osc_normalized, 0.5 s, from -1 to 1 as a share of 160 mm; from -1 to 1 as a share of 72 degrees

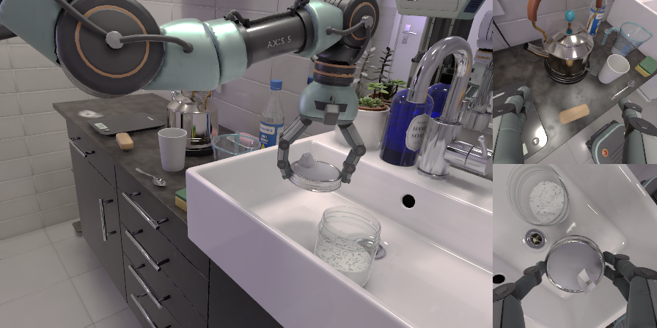R 583 -409 909, -1 2 -100, -70 71 2, 80, tips 0 -50 145, 12 47 147, -12 47 147. L 526 253 914, 51 -42 -75, -56 -83 8, 126, tips 0 75 145, 12 -74 147, -12 -74 147. Camera 138 -742 1156, 60 69 -41, 77 -63 7

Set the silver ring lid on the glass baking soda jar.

[0.015, -0.343, 0.130, -0.013, 0.007, -0.002, -0.03, 0.000, 0.000, 0.000, 0.000, 0.000, 0.000, 0.000, 0.000, 0.000, 0.000, 0.000, 0.000, 0.000, 0.000, 0.000, -1.00, 0.000, 0.000, 0.000, 0.000, 0.000, 0.000, 0.000, 0.000, 0.000]
